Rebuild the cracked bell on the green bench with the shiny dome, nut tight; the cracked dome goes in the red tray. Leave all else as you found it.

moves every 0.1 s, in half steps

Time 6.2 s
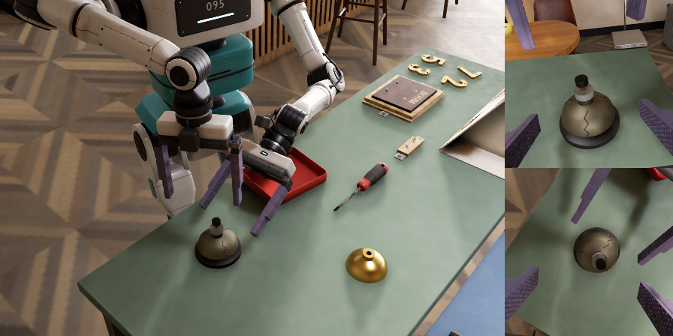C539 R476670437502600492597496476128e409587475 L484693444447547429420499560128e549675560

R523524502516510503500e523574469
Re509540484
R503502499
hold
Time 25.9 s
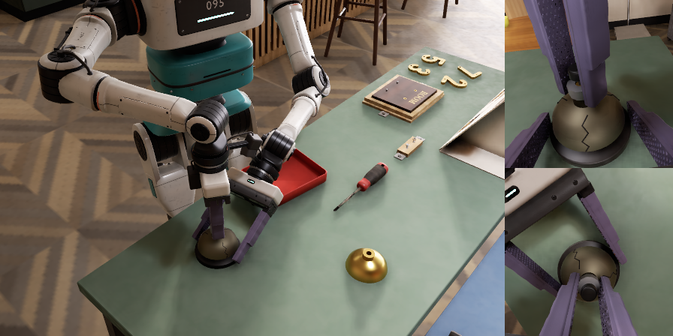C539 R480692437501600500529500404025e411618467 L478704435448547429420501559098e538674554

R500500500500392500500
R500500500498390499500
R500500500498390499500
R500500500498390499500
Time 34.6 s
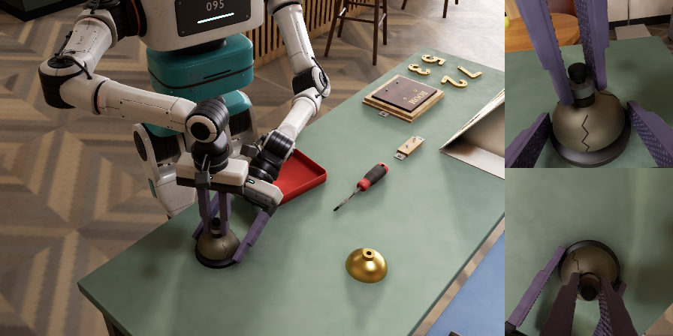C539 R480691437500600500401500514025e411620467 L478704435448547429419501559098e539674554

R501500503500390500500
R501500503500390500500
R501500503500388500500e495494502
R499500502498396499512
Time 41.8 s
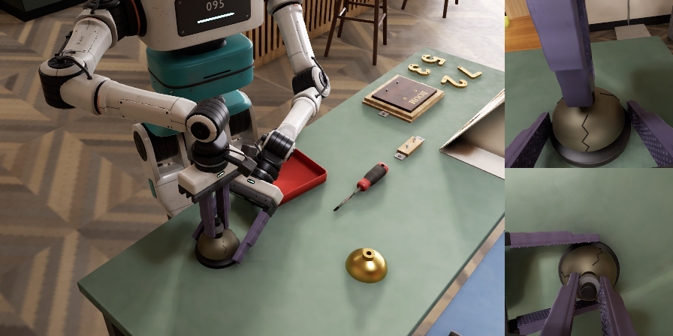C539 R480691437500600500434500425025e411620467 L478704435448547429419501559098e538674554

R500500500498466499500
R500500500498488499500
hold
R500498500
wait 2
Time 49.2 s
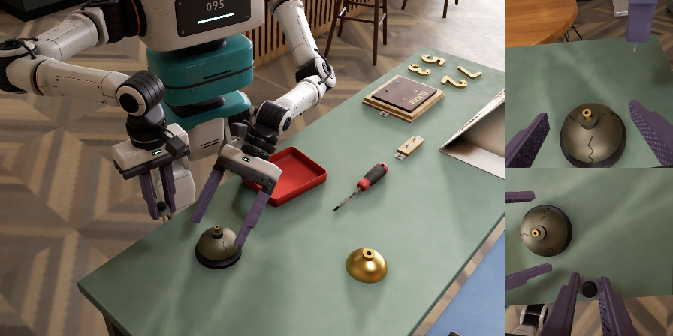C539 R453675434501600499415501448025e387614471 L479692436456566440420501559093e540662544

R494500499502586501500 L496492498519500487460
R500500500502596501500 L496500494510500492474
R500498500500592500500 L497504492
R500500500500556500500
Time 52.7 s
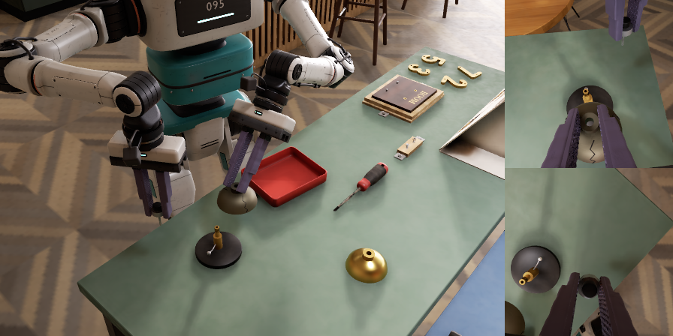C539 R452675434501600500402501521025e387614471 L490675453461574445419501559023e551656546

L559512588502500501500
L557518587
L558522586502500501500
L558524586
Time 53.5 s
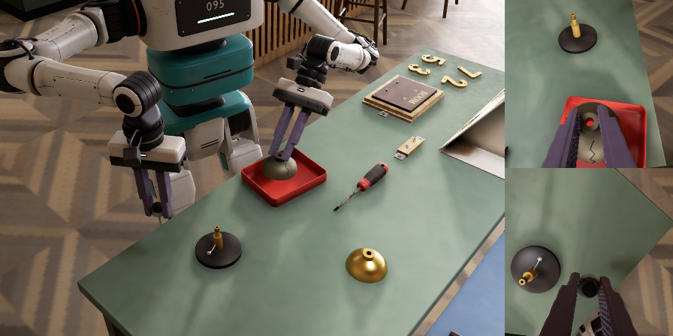C539 R452675434501600500402501521025e387614471 L514684489461574445419501558023e575666582

L525514538
hold
hold
hold
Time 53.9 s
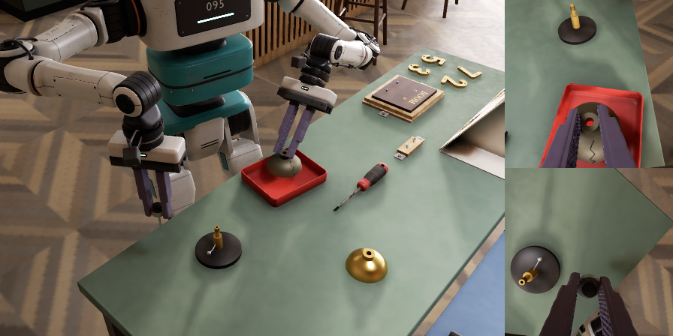C539 R452676434501600500402501521025e387614471 L516685492461574445418501558023e577667588

L500500500
L502506501
L501518503
L501530503
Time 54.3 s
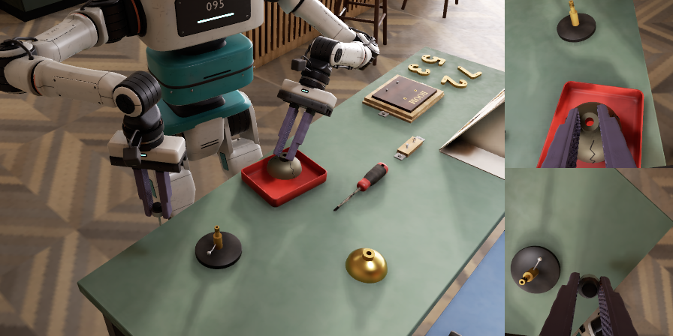C539 R452675434501600500402501521025e387614471 L517688493461574445419501558023e577667589

L502538501
L502536501
L500528500
L500520500
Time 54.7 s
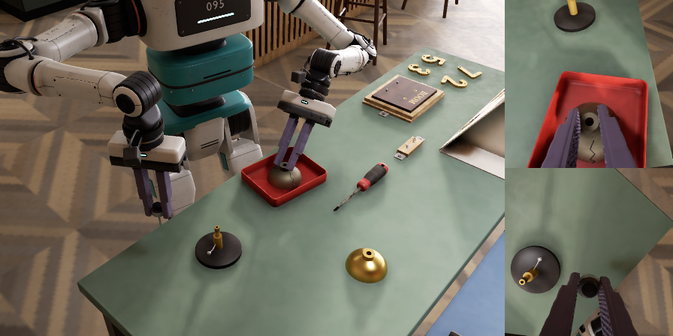C539 R452675434501600500402501521025e387614471 L517695493461574445418501558023e576670592

L500512500
hold
hold
L500504500501500498525
hold
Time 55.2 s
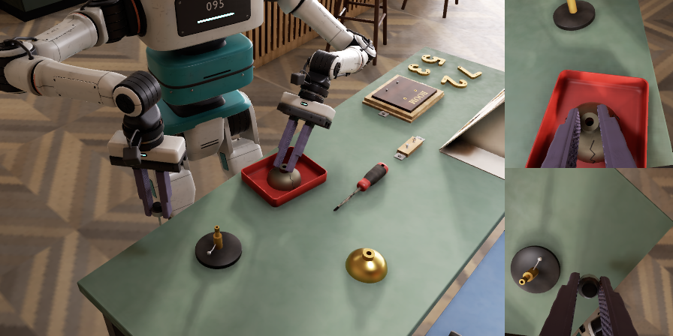C539 R452675434501600500402501521025e387614471 L517696492462574445419501558023e576670593

hold
hold
L500500500500500500500
hold
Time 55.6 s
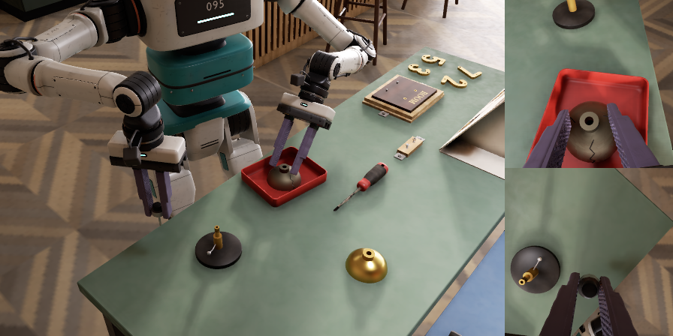C539 R452675434501600500402501521025e387614471 L517697493462574445419501558048e575670593

L500492500
L500482500
L507472490500498500500
L518470471500492500500
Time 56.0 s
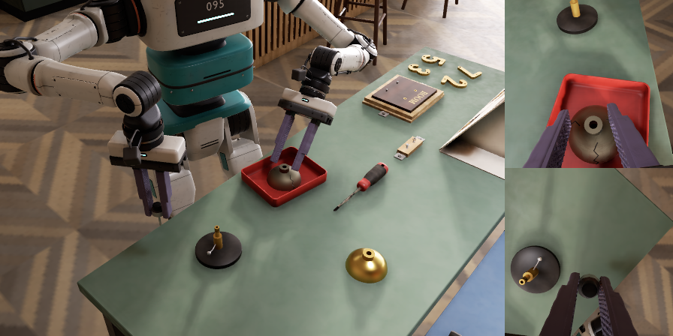C539 R452675434501600500402501521025e387614471 L518692491463574445418501557048e576669591

L529476445499486502500
L541488424497482501500
L550498415497478501500
L551502411497476501500e478502452
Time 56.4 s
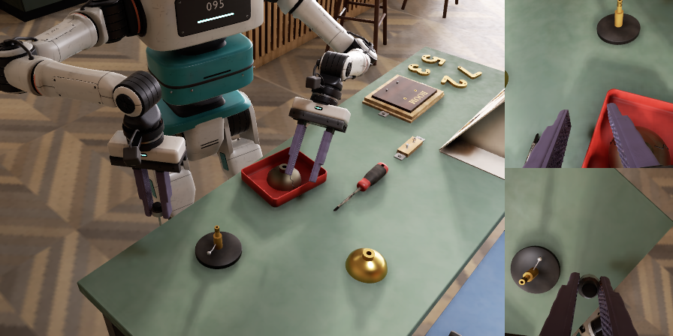C539 R452675434500600500402501521025e387614471 L527690474470574439410500544048e574668582

L551500411498476499500
L553500412498476499500
L553500412496476500500
L553500412496476500500
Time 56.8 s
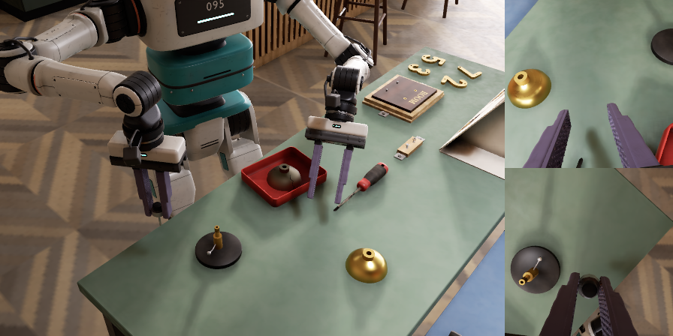C539 R452675434500600500402501521025e387614471 L538690455481573434404500528048e569666570

L551500411496476498500
L551500411496476498500
L552500414496474498500
L552500414496474500500
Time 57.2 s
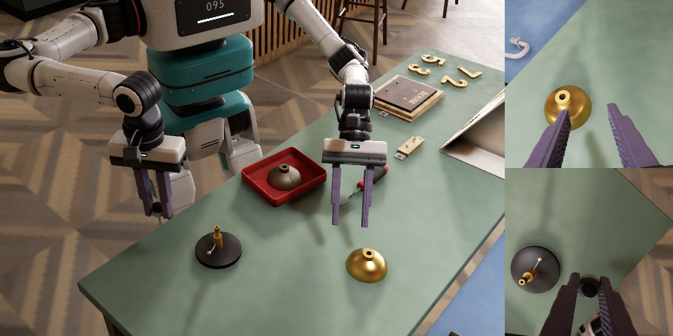C539 R452675434500600500402501521025e387614471 L550690436493572431401500510048e562660557

L546500424496478500508
L538500440498484499500
L524500462498490499500
L509500484498494499500
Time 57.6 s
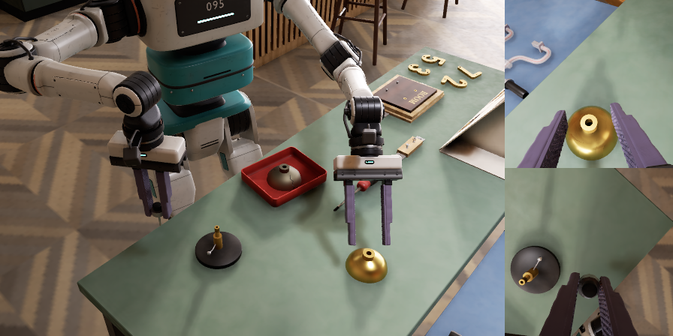C539 R452675434501600500402501521025e387614471 L556691425499571430400500500056e555653547

L503500497
hold
hold
hold
hold
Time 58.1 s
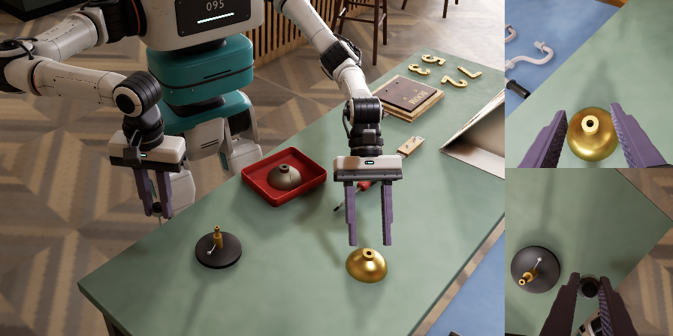C539 R452675434501600500402501521025e387614471 L556690424500571429400500500056e555653547

L501516494
L501532487
L501530489
L500518496
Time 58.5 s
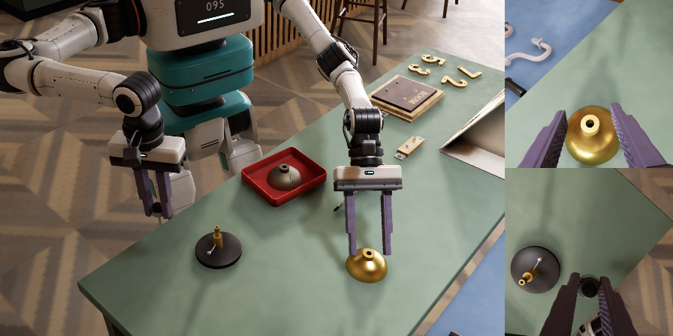C539 R452676434501600500402501521025e387614471 L557696423500571429400500500056e553653545

L500508500
L500504500
hold
L500500500500500500460
L500498500500500500460
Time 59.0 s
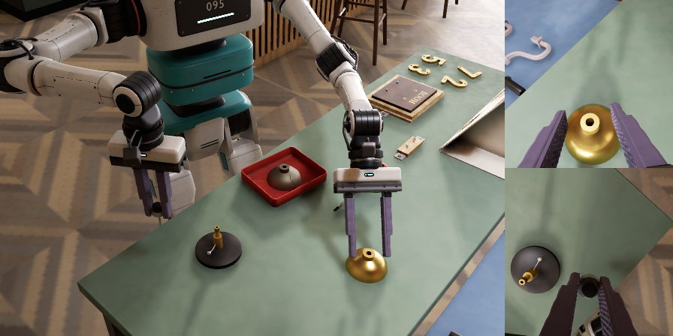C539 R452675434501600500402501521025e387614471 L557697423500571429400500500056e553653545

L500498500500500500460
hold
L500500500500500500460
L500500500500500500474
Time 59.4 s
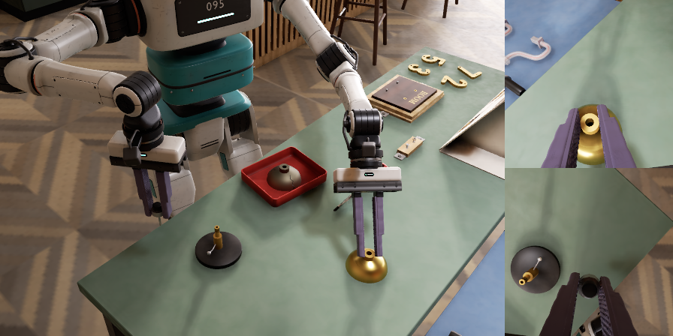C539 R452675434501600500402501521025e387614471 L557696423500571429400500500023e553653545

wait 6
L500492500
L497478501
L481454502498504499500
L465438504500508500500
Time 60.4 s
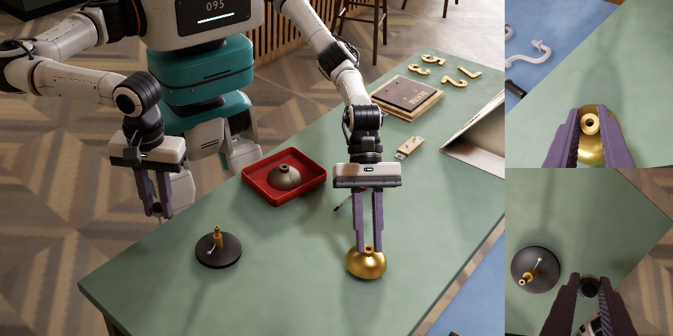C539 R452676434501600500402501521025e387614471 L555692423500570429400500501023e554652546

L453428507500512500500
L441430508500514500500e499488493
L425448510500518500500
L405466511500522500500
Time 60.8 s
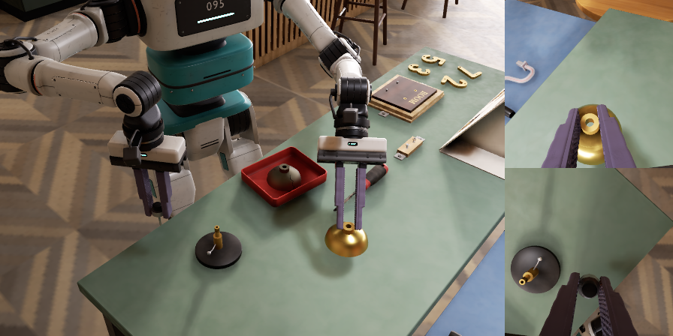C539 R452675434501600500402501521025e387614471 L542678425492571430401500511023e554650544

L394484515500526500500
L387496517500528500500
L387502517500528500500
L386502518500526500500
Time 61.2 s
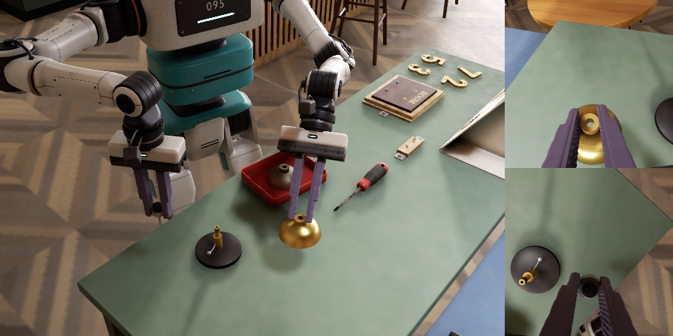C539 R452675434501600500402501521025e387614471 L518676428479571433405501531023e550652543

L386500518500526500500
L387500517502528501500
L389500517501528503500
L392500519499526502500e458506485
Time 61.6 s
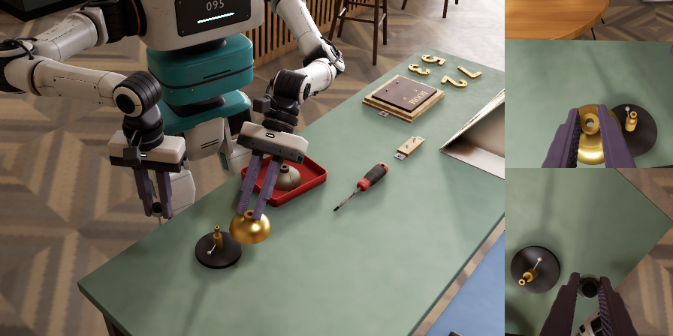C539 R452676434500600500402501521025e387614471 L493676432465571439413500550023e543652540

L411500517500520500500
L438500511500514500500
L469500506500508500500
hold
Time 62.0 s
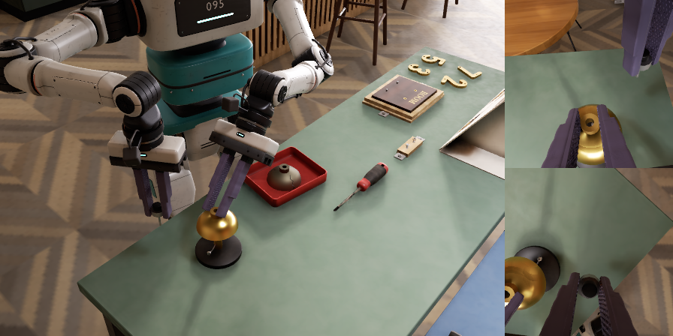C539 R452675434501600500402501521025e387614471 L479677435459571443419501559023e537652538

hold
L500498500
L500500500
L500506500
L500516500
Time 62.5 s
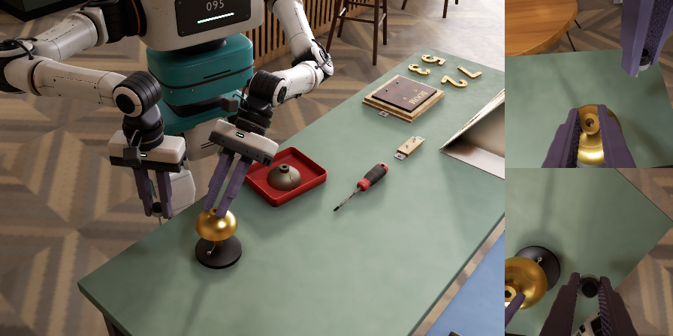C539 R452675434501600500402501521025e387614471 L479677435459571443420501559023e536652538

L500522500
L500524500
L502522501
L502520501
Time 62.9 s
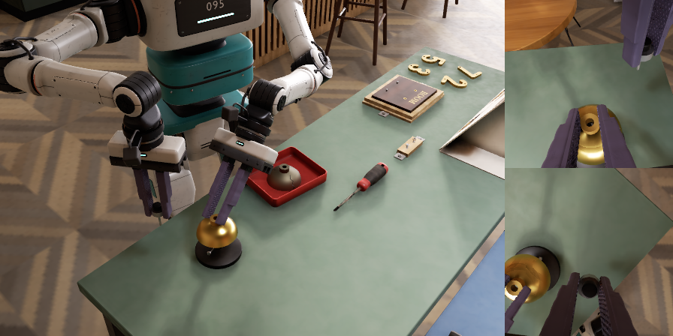C539 R452675434501600500402501521025e387614471 L479682435459571443419501559023e536655539

L500514500
L500508500
L500506500
hold
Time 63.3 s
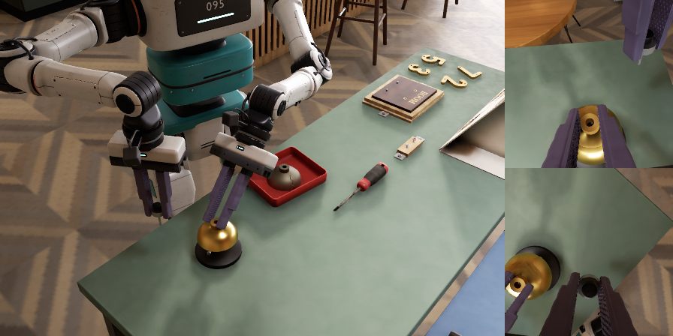C539 R452675434501600500402501521025e387614471 L479685435459571443419501559023e536656539

L500504500
L500504500
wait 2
L500500500
L502496501
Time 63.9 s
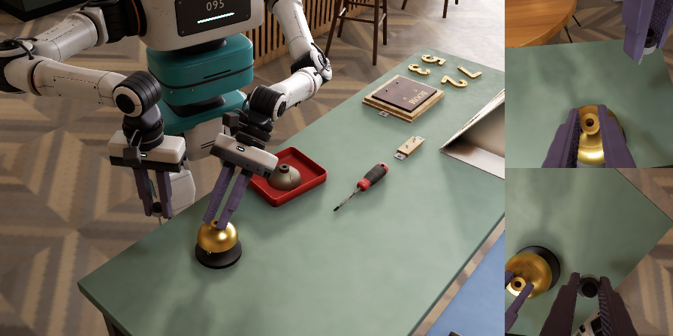C539 R452676434501600500402501521025e387614471 L479685434459571443419501559023e536656540

L501496503
L500496504
L498498504
hold
L500500500
